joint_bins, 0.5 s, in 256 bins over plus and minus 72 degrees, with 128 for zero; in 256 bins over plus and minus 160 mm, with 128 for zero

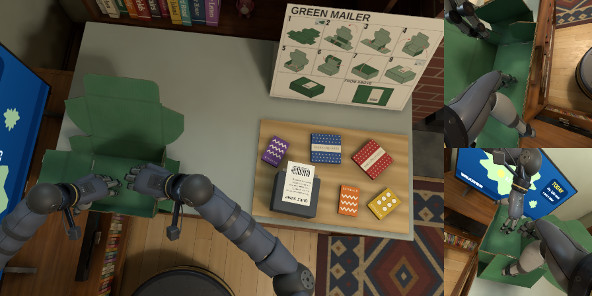R joints 56 16 -56 89 74 -65 -23, 521 82 282, 1 19 -98, 17 97 19, 85, tips 19 -4 125, 21 96 125, 4 95 125, -13 96 122, -28 97 106. L joints 34 48 -37 106 62 -83 -12, 479 244 194, -18 22 -96, -62 73 28, 96, tips 17 18 120, 21 -104 125, 4 -118 122, -12 -107 122, -28 -103 103. Torso joints 651. Base. Camera 431 -125 1214, 24 3 -97, 12 -99 0

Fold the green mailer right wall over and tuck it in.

121 138 133 150 106 130 176 221 126 131 128 128 128 128 128 128 128 128 128 128 128 128 128 128 128 128 128 128 128 128 255 128 128 128 128 128 128 128 128 128 128 128 128 128 128 128 128 128 128 128
